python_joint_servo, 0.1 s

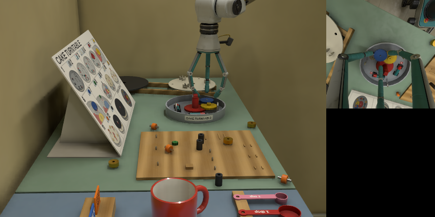R joints 99 106 -116 130 76 -78 -35, 304 -524 57, 0 0 -100, 49 87 0, 54, tips 0 -33 199, 29 17 199, -29 17 199. Torso joints 409. Base. Camera 910 558 459, -36 -87 -35, -92 38 -1
arm.servo_j([1.723, 1.851, -2.020, 2.264, 1.330, -1.353, -0.612])
arm.gripper.move(0.054)
arm.move_thumb(0.000, -0.033, 0.199)
arm.move_index(0.029, 0.017, 0.199)
arm.move_middle(-0.029, 0.017, 0.199)
torso.move(0.409)
base.move(0.000, 0.000, 0.000)

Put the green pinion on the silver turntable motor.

arm.servo_j([1.731, 1.856, -1.996, 2.271, 1.348, -1.380, -0.616])
arm.gripper.move(0.049)
arm.move_thumb(0.000, -0.029, 0.199)
arm.move_index(0.025, 0.015, 0.199)
arm.move_middle(-0.025, 0.015, 0.199)
